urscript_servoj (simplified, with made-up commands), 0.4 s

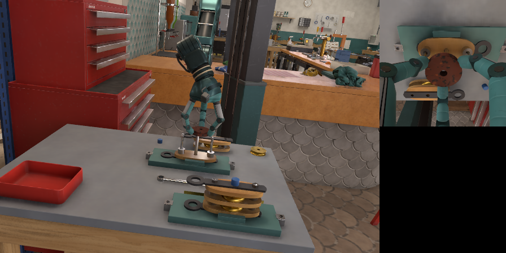R joints -64 28 80 36 -89 120, 236 461 969, 0 0 -100, 64 -77 0, 49, tips 0 -32 152, 29 17 152, -29 16 152. Torso joints 801. Base. Camera 544 1287 1277, -29 -90 -33, -96 28 10
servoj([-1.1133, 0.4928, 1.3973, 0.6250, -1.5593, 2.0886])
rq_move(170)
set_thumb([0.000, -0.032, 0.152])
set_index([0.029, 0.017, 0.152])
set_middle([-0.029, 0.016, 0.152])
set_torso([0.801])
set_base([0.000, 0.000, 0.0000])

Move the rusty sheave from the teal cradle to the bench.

servoj([-1.2645, 0.4406, 1.5139, 0.6094, -1.5887, 2.1614])
rq_move(196)
set_thumb([0.000, -0.011, 0.144])
set_index([0.003, 0.002, 0.139])
set_middle([-0.003, 0.002, 0.140])
set_base([0.000, 0.000, 0.0002])
